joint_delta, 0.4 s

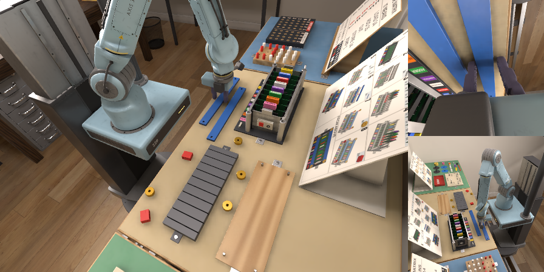R joints -22 29 14 137 -30 19 147, 346 193 14, 0 0 -100, -100 5 0, 35. Torso joints 459. Base. Camera 632 -383 567, -37 53 -76, 88 46 -11

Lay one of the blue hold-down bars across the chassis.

R499500500500500499501465 B500500500
